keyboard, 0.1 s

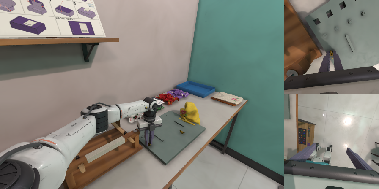R 356 195 27, 0 100 0, 66 0 -75, 128. L 39 578 592, 0 100 0, 94 0 34, 14. Base. Head 49 24. Camera 611, 0 41 91, 100 0 0

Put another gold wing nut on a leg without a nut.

L> r4 x14
